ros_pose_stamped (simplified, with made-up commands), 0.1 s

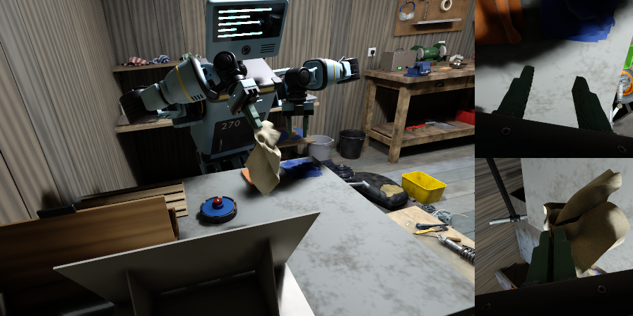R 596 -182 306, 68 8 -73, -72 -9 -68, 3. L 452 71 181, 14 -8 -99, 48 88 -1, 44. Base. Camera 1261 -553 558, -83 38 -42, 44 89 -7
right_pose: {position: {x: 0.5957, y: -0.1818, z: 0.3055}, orientation: {x: -0.699, y: 0.614, z: -0.243, w: 0.275}}
right_gripper: {position: 0.0028}
left_pose: {position: {x: 0.4521, y: 0.0709, z: 0.1805}, orientation: {x: 0.247, y: 0.965, z: -0.023, w: 0.080}}
left_gripper: {position: 0.0440}
base: {forward: 0.0000, left: 0.0000, turn_left: 0.000}

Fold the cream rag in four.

right_pose: {position: {x: 0.5896, y: -0.1787, z: 0.3375}, orientation: {x: -0.695, y: 0.621, z: -0.242, w: 0.270}}
right_gripper: {position: 0.0000}
left_pose: {position: {x: 0.4518, y: 0.0712, z: 0.1797}, orientation: {x: 0.247, y: 0.965, z: -0.023, w: 0.080}}
